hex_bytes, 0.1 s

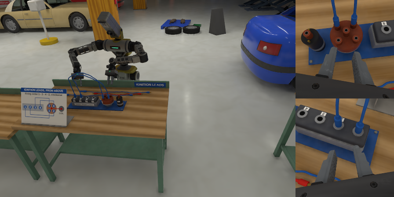R -708 860 1584, 14 70 -70, -92 -17 -36, 31. L -394 827 1538, -15 74 -66, -90 18 40, 30. Base. Camera 1013, -3 55 83, 100 6 0

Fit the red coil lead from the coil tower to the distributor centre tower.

7FA795813826762760B6D7A17C38097C876B8B2BAD800800800
